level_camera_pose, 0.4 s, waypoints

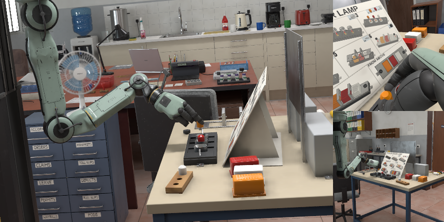R 77 454 2004, 71 68 19, 26 -1 -96, 7, tips 19 38 148, 21 76 150, 8 54 76, -13 51 67. Base. Camera 557, -2 20 98, 100 9 0
R519613751571568519526499404007t500500500i500500500m500500500r500500500 B500500500

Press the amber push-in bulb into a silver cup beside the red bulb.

R520620754570568520527500404000t501513496i502486496m500500501
